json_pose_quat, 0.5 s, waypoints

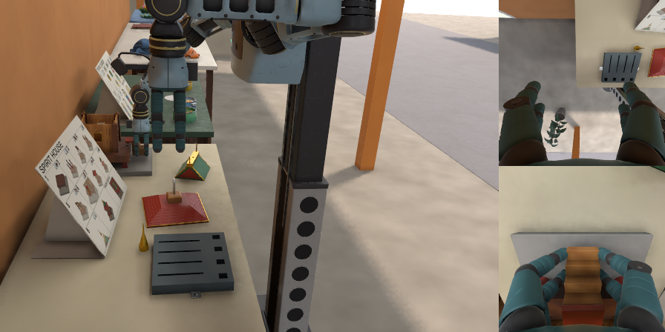R 406 -440 798, 0 1 -100, -3 100 1, 37, tips 19 -25 130, 19 28 131, -19 27 131, -19 -26 131. L 303 505 1216, 0 0 -100, 0 -100 0, 112, tips 19 66 131, 19 -66 131, -19 -66 131, -19 66 131. Base. Camera 305 1296 1500, -17 -90 -40, -99 16 6
{"right": {"position": [0.406, -0.440, 0.798], "rotation": [0.002, 0.016, -1.000, -0.003], "gripper": 0.037, "thumb": [0.019, -0.025, 0.130], "index": [0.019, 0.028, 0.131], "middle": [-0.019, 0.027, 0.131], "ring": [-0.019, -0.026, 0.131]}, "left": {"position": [0.303, 0.505, 1.216], "rotation": [0.001, 1.000, 0.000, -0.001], "gripper": 0.112, "thumb": [0.019, 0.066, 0.131], "index": [0.019, -0.066, 0.131], "middle": [-0.019, -0.066, 0.131], "ring": [-0.019, 0.066, 0.131]}, "base": [0.000, 0.000, 0.000]}

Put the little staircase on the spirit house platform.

{"right": {"position": [0.412, -0.441, 0.784], "rotation": [0.001, 0.018, -1.000, -0.004], "gripper": 0.022, "thumb": [0.019, 0.007, 0.115], "index": [0.019, -0.021, 0.103], "middle": [-0.019, -0.020, 0.102], "ring": [-0.019, 0.021, 0.102]}, "left": {"position": [0.304, 0.504, 1.216]}, "base": [0.000, 0.000, -0.001]}
